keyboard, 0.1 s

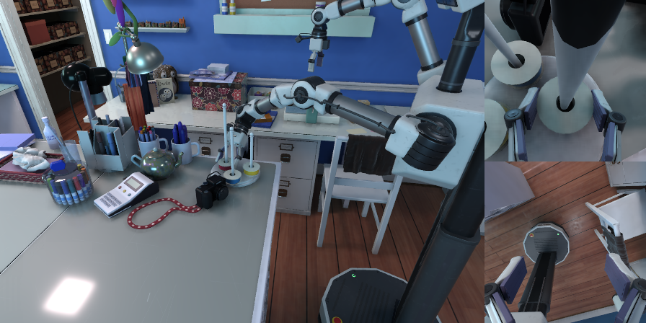R 326 362 1372, 0 100 0, 53 0 85, 96. L -68 635 1016, -39 71 -59, -83 0 55, 64. Camera 684, 0 53 85, 100 1 0

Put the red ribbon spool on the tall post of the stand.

L> f1 z11
